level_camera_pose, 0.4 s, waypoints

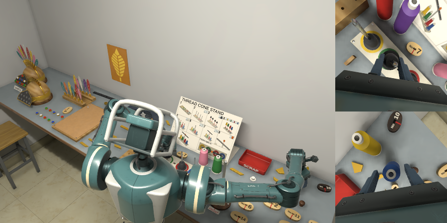R 644 1105 940, 32 94 12, 37 -1 -93, 68. L -27 1118 1169, 2 89 45, 100 0 -3, 36. Base. Camera 1204, -1 58 82, 100 2 0
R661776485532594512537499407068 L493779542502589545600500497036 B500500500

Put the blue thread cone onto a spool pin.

R661780485532594512537499407026 L493789542502589545600499497001
